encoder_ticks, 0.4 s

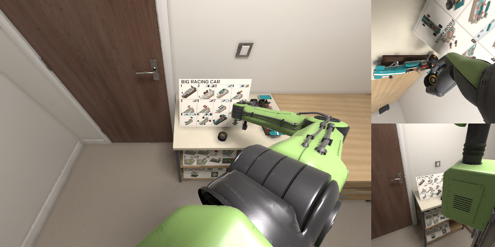R joints -26 69 92 -78 -5, 276 -704 180, -47 -88 -10, 74 -33 -58, 35, tips 16 21 124, 24 71 125, 6 71 125, -10 43 56. Torso joints 783. Base. Head -38 52. Camera 109 -47 731, 48 -38 -79, -61 -79 0
1754,2831,3097,1165,1996,35,16,21,124,24,71,125,6,71,125,-10,43,56,783,0,0,2048,1616,2640

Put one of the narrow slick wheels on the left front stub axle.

1778,2800,3046,1074,1949,20,21,63,107,21,48,118,5,51,117,-10,42,56,783,0,0,2048,1617,2640
